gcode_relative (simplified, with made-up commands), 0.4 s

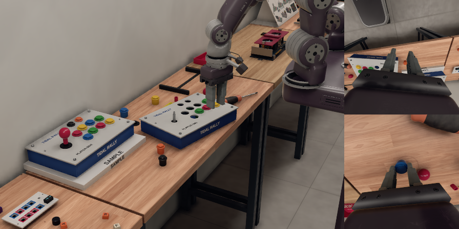R 518 -211 40, 0 0 -100, 0 100 0, 32. L 274 378 246, 0 0 -100, 34 94 0, 32. Base. Camera -302 1646 893, 45 -78 -44, -87 -50 -1

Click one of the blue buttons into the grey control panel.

T1 G91 G1 X0.1 Y-0.4 Z0.0 A0.0 B0.0 C0.0 S0.0
